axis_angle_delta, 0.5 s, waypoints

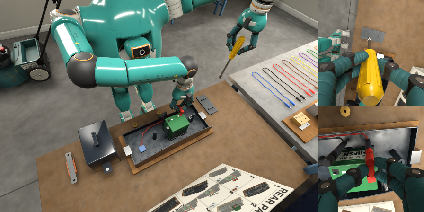R 428 70 158, 6 6 -100, 3 100 6, 6, tips 0 -11 144, 12 11 146, -12 12 146. L 391 318 364, 0 0 -100, 99 16 0, 13, tips 0 16 145, 12 -12 145, -12 -16 146. Base. Camera 704 -227 742, -46 31 -83, 47 88 6

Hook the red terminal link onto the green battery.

right position: 0.0 0.0 -1.4; rotation: -0.19 -0.90 -0.40 0.4; gripper: 0.0; thumb: 0.0 1.8 -0.9; index: 0.0 -1.5 -0.6; middle: 0.0 -1.5 -0.6
left position: 0.0 0.0 0.0; gripper: 0.0; thumb: 0.0 -2.0 -0.9; index: 0.0 1.2 -0.5; middle: 0.0 2.0 -0.9
base: 0.0 0.0 0.0
